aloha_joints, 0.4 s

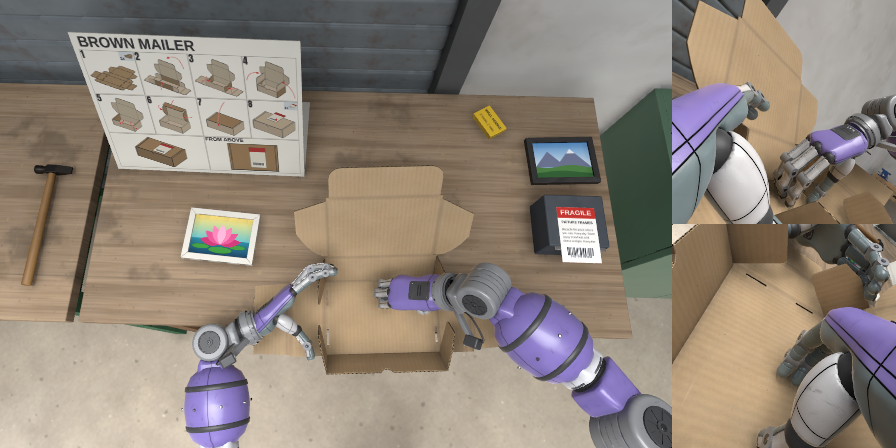R joints 95 25 -74 77 90 -61 -38, 556 2 868, 0 -1 -100, 16 99 -1, 50, tips 15 14 125, 21 79 125, 4 80 125, -13 80 121. L joints 49 25 -3 70 118 -74 -20, 532 152 920, -22 -96 -17, -91 26 -32, 96, tips 15 36 106, 21 -130 107, 4 -130 108, -11 -133 103. Torso joints 412. Base. Camera 444 139 1784, 30 0 -95, -1 -100 0
[0.862, 0.443, -0.054, 1.214, 2.054, -1.291, -0.344, 1.00, 0.015, 0.036, 0.106, 0.021, -0.130, 0.107, 0.004, -0.130, 0.108, -0.011, -0.133, 0.103, 1.663, 0.436, -1.293, 1.338, 1.569, -1.062, -0.658, 0.52, 0.015, 0.014, 0.125, 0.021, 0.079, 0.125, 0.004, 0.080, 0.125, -0.013, 0.080, 0.121, 0.412, 0.000, 0.000, 0.000]

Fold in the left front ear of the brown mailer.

[0.790, 0.448, -0.028, 1.294, 2.061, -1.280, -0.353, 1.00, 0.015, 0.036, 0.106, 0.021, -0.130, 0.107, 0.004, -0.131, 0.108, -0.014, -0.130, 0.106, 1.659, 0.424, -1.313, 1.314, 1.553, -1.074, -0.659, 0.52, 0.014, 0.015, 0.125, 0.021, 0.077, 0.126, 0.004, 0.082, 0.126, -0.012, 0.079, 0.122, 0.411, 0.000, 0.000, 0.000]
